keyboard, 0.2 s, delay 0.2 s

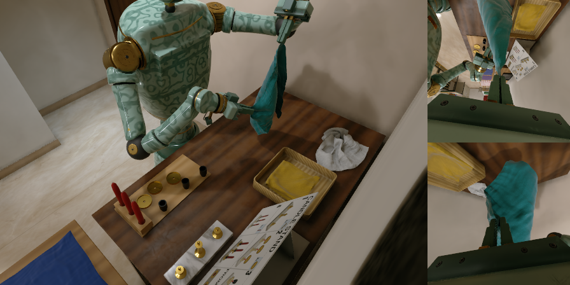R 116 632 773, 83 47 30, -38 8 92, 8. L 217 407 866, -38 74 -56, 71 -16 -69, 1. Base. Camera 897, -2 72 69, 100 2 0

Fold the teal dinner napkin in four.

R> a5 r23 s14 k5 q4 j4 x1 L> d12 f8 w5 i1 q1 l1 x1
